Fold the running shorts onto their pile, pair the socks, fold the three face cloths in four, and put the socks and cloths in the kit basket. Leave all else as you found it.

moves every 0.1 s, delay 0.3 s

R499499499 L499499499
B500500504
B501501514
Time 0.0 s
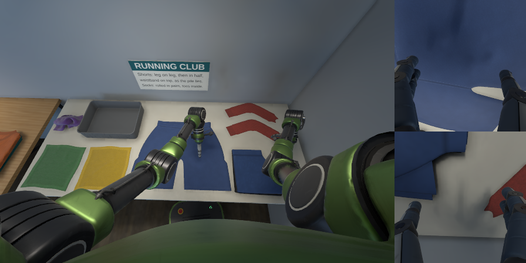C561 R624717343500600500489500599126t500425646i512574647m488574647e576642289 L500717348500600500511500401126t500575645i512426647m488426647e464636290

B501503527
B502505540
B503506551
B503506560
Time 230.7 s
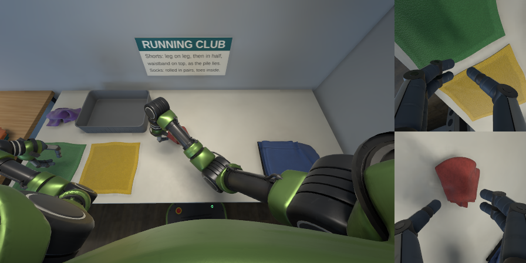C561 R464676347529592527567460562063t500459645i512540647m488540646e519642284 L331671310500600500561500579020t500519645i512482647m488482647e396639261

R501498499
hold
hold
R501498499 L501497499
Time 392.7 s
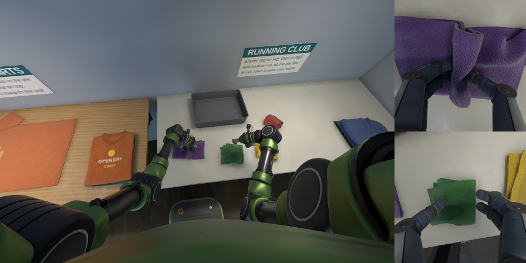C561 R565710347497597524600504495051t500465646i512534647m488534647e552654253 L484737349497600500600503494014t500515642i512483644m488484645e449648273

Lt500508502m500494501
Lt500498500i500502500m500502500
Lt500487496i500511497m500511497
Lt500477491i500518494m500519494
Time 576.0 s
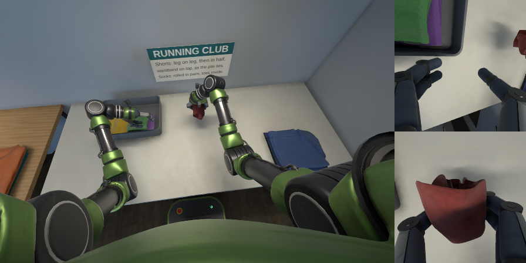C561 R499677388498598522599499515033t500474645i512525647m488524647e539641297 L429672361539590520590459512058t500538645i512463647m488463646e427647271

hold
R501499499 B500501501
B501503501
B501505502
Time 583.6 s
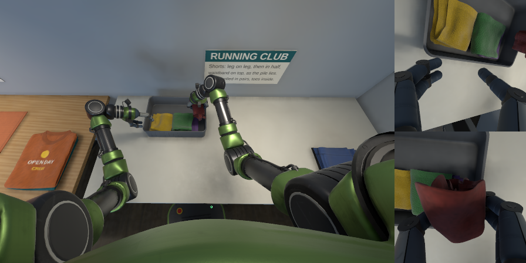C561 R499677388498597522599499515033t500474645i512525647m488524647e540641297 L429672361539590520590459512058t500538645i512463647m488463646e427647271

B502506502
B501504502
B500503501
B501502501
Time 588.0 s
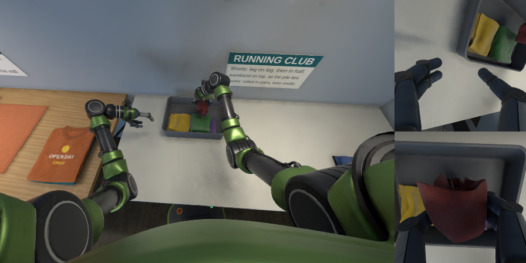C561 R507680399499597523600500505033t500474645i512525647m488524647e541638303 L429672361538590520590459512058t500538645i512463647m488463646e427647271

R514504517501505501500
R511503513501504500500
R506501507
hold
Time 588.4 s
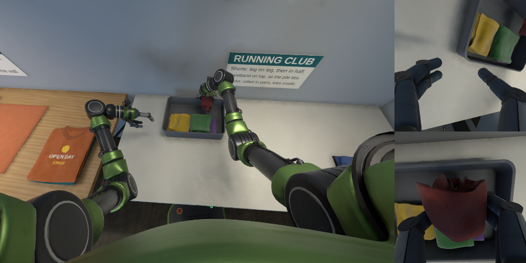C561 R514682408501597523600500496033t500474645i512525647m488524647e543634308 L429672361538590520590459512058t500538645i512463647m488463646e427647271

R501499499
hold
hold
hold
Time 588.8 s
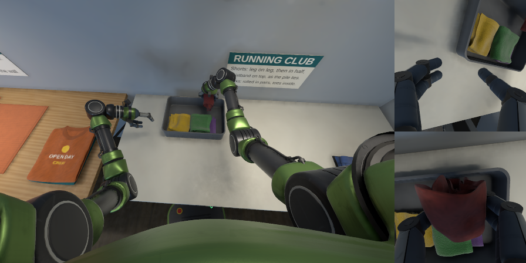C561 R516683412502597524600500493033t500474645i512525647m488524647e544632311 L429672361538590520590459512058t500538645i512463647m488463646e427647271

hold
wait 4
R496499499
R492500500500499500500
R487502501
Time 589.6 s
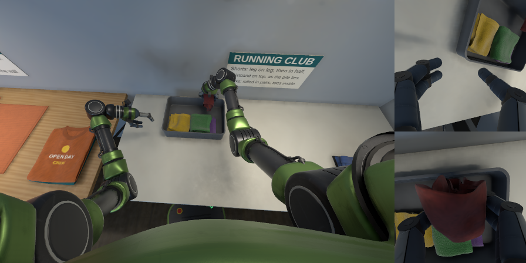C561 R517683412502597524600500493033t500474645i512525647m488524647e544632311 L429672361539590520590459512058t500538645i512463647m488463646e427647271

R484504501500498500500
R482505502500498500500
R483507502500497500500
R484510502500497499500
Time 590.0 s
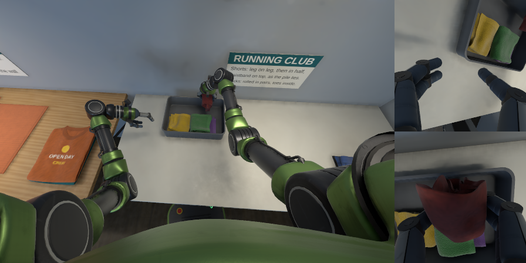C561 R513684412502597524600500494033t500474645i512525647m488524647e543631311 L429672361538590520590459512058t500538645i512463647m488463646e427647271

R486513501
R490515501500498499500
R493517500
R498517499501498500500
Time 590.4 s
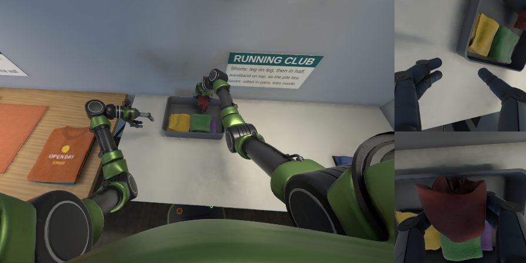C561 R507687413502597524600499497033t500474645i512525647m488524647e540629314 L429672361538590520590459512058t500538645i512463647m488463646e427647271

R502516499501498500500
R509514498
R514510498500499500500
R517510497500499500500
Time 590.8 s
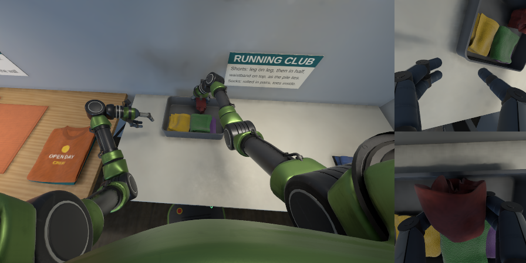C561 R505693414502597524600498499033t500474645i512525647m488524647e538627316 L429672361539590520590459512058t500538645i512463647m488463646e427647271

R518509498
R518511498500499500500
R516511498
R516512498500499500500
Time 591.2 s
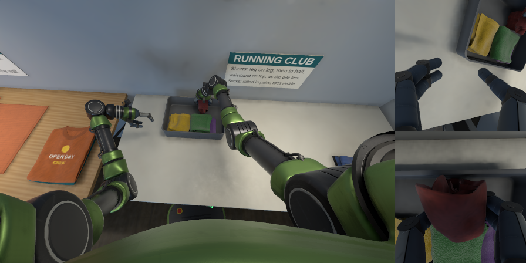C561 R509698413502597524600498501033t500474645i512525647m488524647e540627316 L429672361539590520590459512058t500538645i512463647m488463646e427647271

R515513498500499500500
R514514498500498499500
R512515497
R510514497
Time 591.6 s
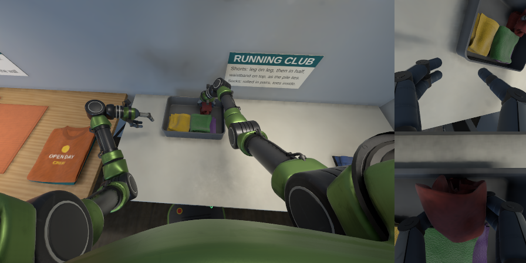C561 R515703413501597524600498502033t500474645i512525647m488524647e543627316 L429672361539590520590459512058t500538645i512463647m488463646e427647271

R509513497500499500500
R507510498
R505507499
hold
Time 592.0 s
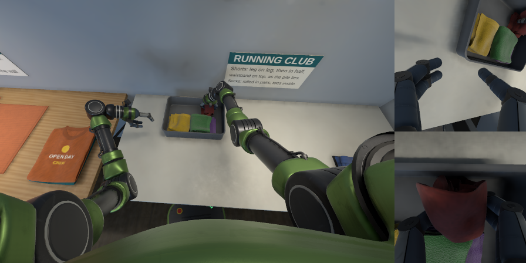C561 R519709413502597524600497504033t500474645i512525647m488524647e544625318 L429672361538590520590459512058t500538645i512463647m488463646e427647271

R501501498
hold
hold
hold
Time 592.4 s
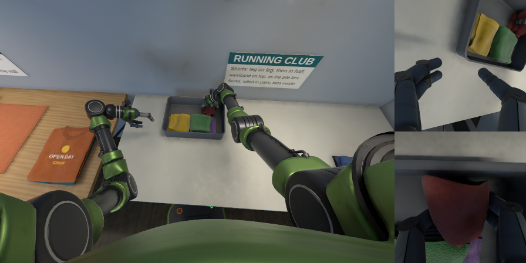C561 R521711413501597524600498504033t500474645i512525647m488524647e545623320 L429672361538590520590459512058t500538645i512463647m488463646e427647271

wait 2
Rt500498500i500502500m500502500
R500498499
Rt500495500i500505500m500505500
R499498498
R498498498t500494500i500506500m500507500
Rm500505500
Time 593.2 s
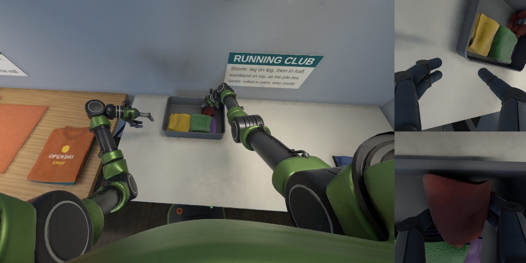C561 R521712413501597524600498504037t500472646i512526647m488526647e545623320 L429672361538590520590459512058t500538645i512463647m488463646e427647271

R498498498t500494500i500507500m500507500
hold
R498498498t500493500i500507500m500507500
hold
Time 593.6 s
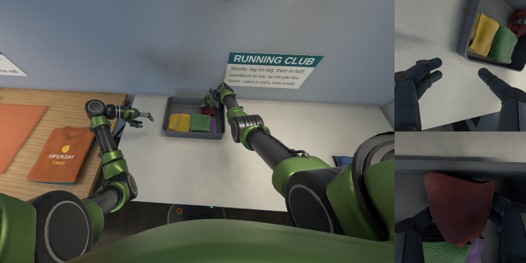C561 R520711413501597524600498504049t500467645i512532647m488532647e545623321 L429672361538590520590459512058t500538645i512463647m488463646e427647271

R498498498t500493500i500507500m500507500
hold
R498499498t500493500i500507500m500507500
hold
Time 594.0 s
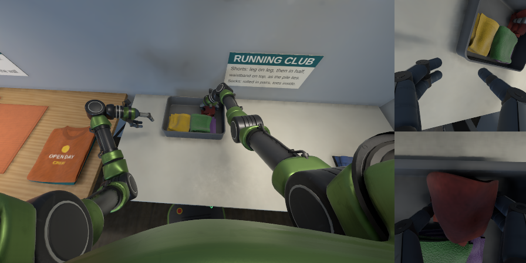C561 R519711413501597524600498504062t500460646i512539647m488539647e544623320 L429672361538590520590459512058t500538645i512463647m488463646e427647271

R498498498t500493500i500507500m500507500
hold
R498498498t500493500i500507500m500507500
hold
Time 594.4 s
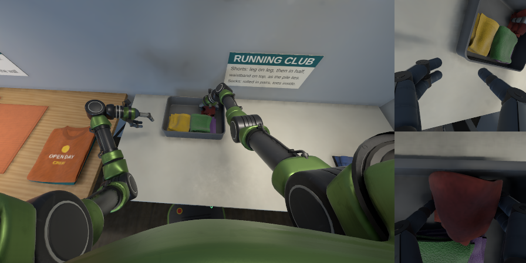C561 R518711413501597524600498504076t500453646i512546647m488546647e544622321 L429672361538590520590459512058t500538645i512463647m488463646e427647271

R499498499t500493500i500507500m500507500
R499498499
R498498498t500495500i500506500m500506500
hold
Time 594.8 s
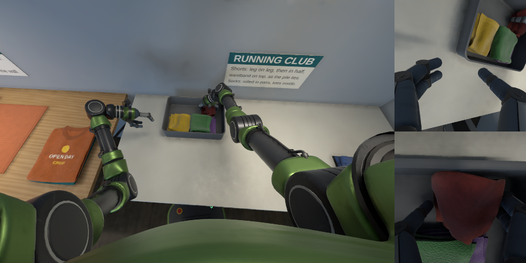C561 R518711413501597524600498504090t500446646i512553647m488553647e544622321 L429672361538590520590459512058t500538645i512463647m488463646e427647271

Rt500496500i500504500m500504500
R500498498
hold
hold
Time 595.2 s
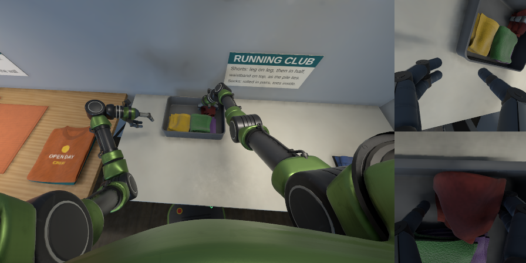C561 R517711413501597524600498504102t500440646i512559647m488559647e543622321 L429672361538590520590459512058t500538645i512463647m488463646e427647271

R500499498
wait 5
R501498498
hold
hold
hold
hold
R500491497
R500483496t500499500i500501500
R500474495501500500500
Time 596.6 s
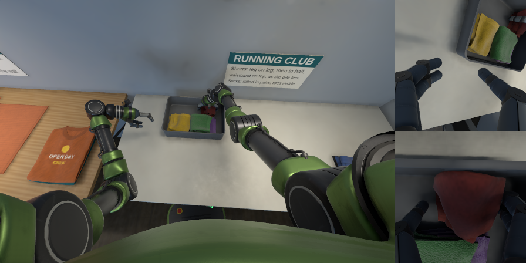C561 R517711413501597524600498504106t500438646i512561647m488561647e543623320 L429672361538590520590459512058t500538645i512463647m488463646e427647271

R501469493
R501465492501501500500
R501464491502502500500
R502465490502503501500
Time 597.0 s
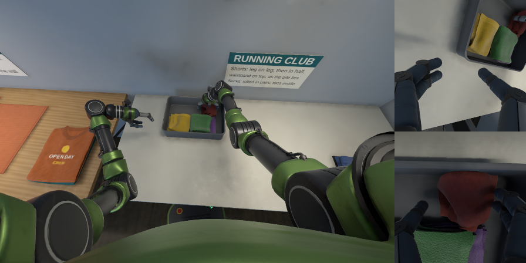C561 R517705412501597524600498504107t500437646i512561647m488561647e544627316 L429672361539590520590459512058t500538645i512463647m488463646e427647271

R505466489502503501500
R509467488502503501500
R513468487502504501500
R517471485502505501500
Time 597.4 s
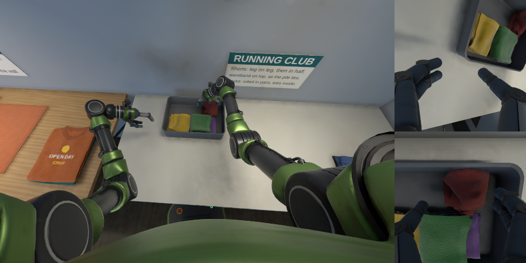C561 R517694409502596526600498502107t500437646i512562647m488561647e544633309 L429672361539590520590459512058t500538645i512463647m488463646e427647271

R520475483502505501500
R523480482502505501500
R526483483502505501500
R529485484502505501500
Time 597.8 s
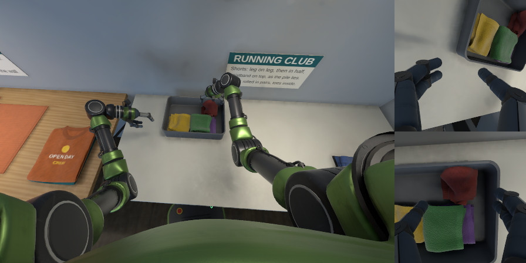C561 R522682405502596529600499497107t500437646i512562647m488561647e546638303 L429672361539590520590459512058t500538645i512463647m488463646e427647271

R531487484502504501500
R532490484501504501500
R533491485501503501500
R533493486501503501500
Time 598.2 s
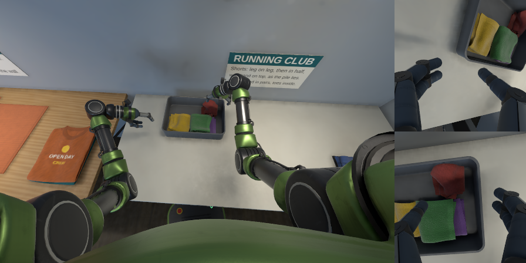C561 R531675399502595532600501490107t500437646i512562647m488561647e550642296 L429672361539590520590459512058t500538645i512463647m488463646e427647271

R533495487501503501500
R530497488501503501500
R527497489501503501500
R522498491
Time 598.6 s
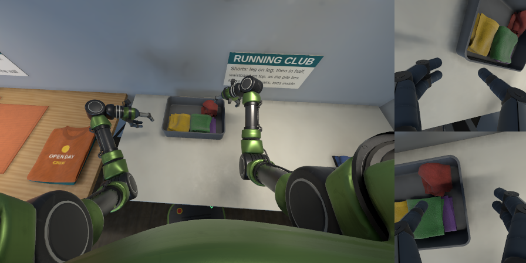C561 R543673394502594533599503487107t500437646i512562647m488561647e553645291 L429672361539590520590459512058t500538645i512463647m488463646e427647271

R517499493
R510499496500501500500
hold
hold
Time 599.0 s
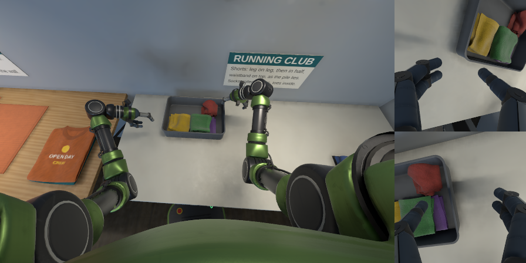C561 R552672390502594534599504484107t500437646i512562647m488561647e556647287 L429672362538590520590459512058t500538645i512463647m488463646e427647271

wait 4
R500500500
hold
hold
hold
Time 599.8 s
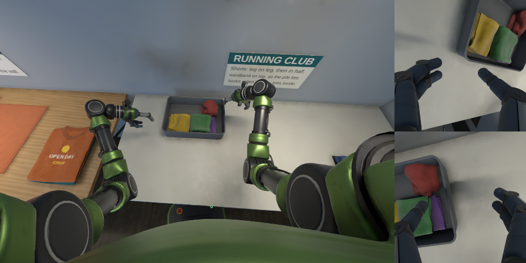C561 R554672390502594534598504483107t500437646i512562647m488561647e557647287 L429672362538590520590459512058t500538645i512463647m488463646e427647271

R504498496501500500500i500501500m500502500 L497498497501499500500t500503500i500497500m500497500
R509497492502501500500t500499500i500502500 L495497495502499501500t500504500i500496500m500496500
R515497488502502501500 L491496492503498501500t500507500i500493500m500493500
R519496484502503501500t500498500i500502500m500502500 L489496490504497501500t500504500i500497500m500496500
R521495483502503501500 L487495489504496501500t500508500i500492500m500491500
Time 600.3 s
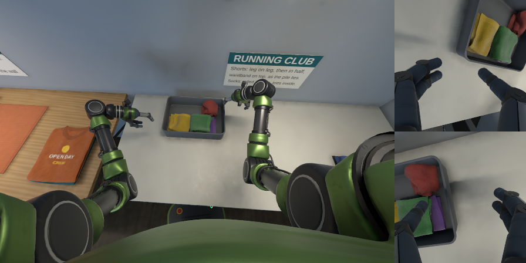C561 R554672390502594534598504483108t500437646i512562647m488561647e557647286 L429672361538590521590459512059t500539645i512462647m488462647e427647271

R521495483503503501500t500498500i500502500m500502500 L486496489504496502500t500504500i500496500m500496500
R521496483503503501500 L486495489504497502500t500510500i500490500m500490500
R522496483503503501500t500498500m500502500 L486496489504497502500t500504500i500496500m500496500
R522496483502503501500 L487495489504497501500t500510500i500489500m500490500
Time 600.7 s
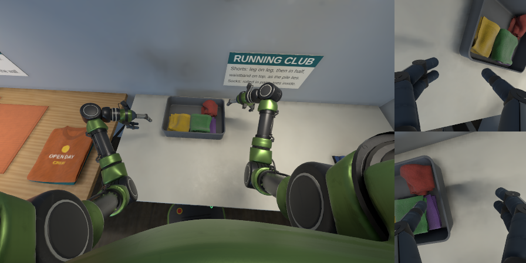C561 R560671385502593536598505480112t500435646i512564647m488564647e558649282 L425671359537589526590459513072t500545646i512456647m488456647e427649267

R521495483502503501500i500501500 L486495489504496502500t500504500i500496500m500496500
R521495483503503501500t500499500 L486495489504496502500t500511500i500489500m500489500
R521496483503503501500t500499500i500502500m500501500 L487496489504497502500t500504500i500496500m500495500
R520496484503503501500t500499500 L488496490504497501500t500509500i500490500m500490500
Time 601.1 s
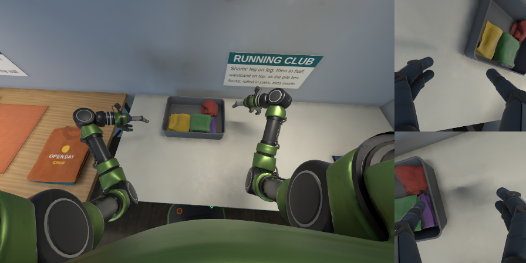C561 R567669380502592540597508477116t500433646i512566647m488566647e559650276 L420669355533589532591461515088t500553646i512448647m488448647e427650263

R518496486502503500500t500499500 L489496491503497501500t500505500i500495500m500495500
R514496489 L491497493503498501500t500507500i500493500m500493500
R510498491501502500500 L493497495502498501500
R506499494
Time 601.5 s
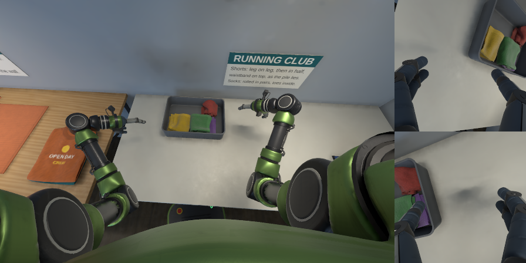C561 R575668374502590543596510474119t500432646i512568647m488567647e560651271 L415668352530588538591462517106t500562646i512439647m488439647e428651259

L498499498
hold
hold
hold
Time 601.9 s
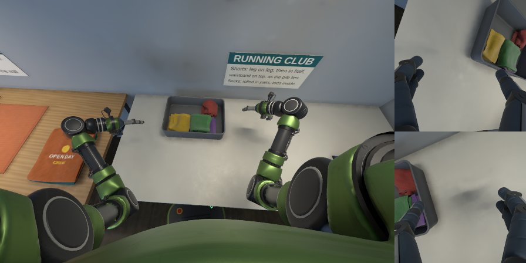C561 R579667371503590544595510472120t500431646i512568647m488567647e560652269 L412667351529587541591462518119t500569646i512432647m488432647e428651258

hold
hold
hold
hold
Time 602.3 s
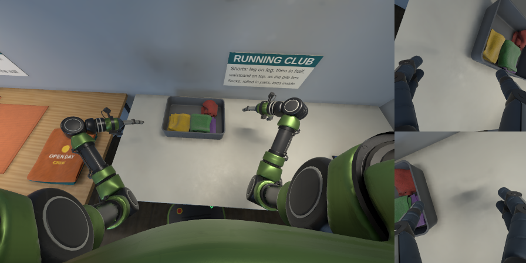C561 R579667371504590544595510471120t500431646i512568647m488567647e560652269 L412667350528587541591462518120t500569646i512432647m488432647e428651258

hold
hold
R500499499
hold
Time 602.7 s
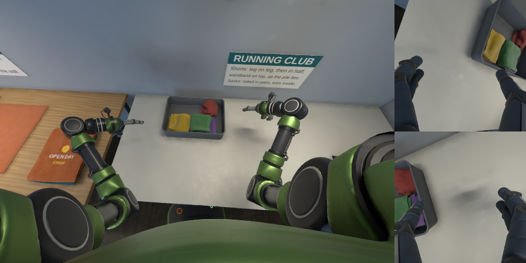C561 R579667371504590544595510471120t500431646i512568647m488567647e560652269 L412667350528587541591462518120t500569646i512432647m488432647e428651258

done
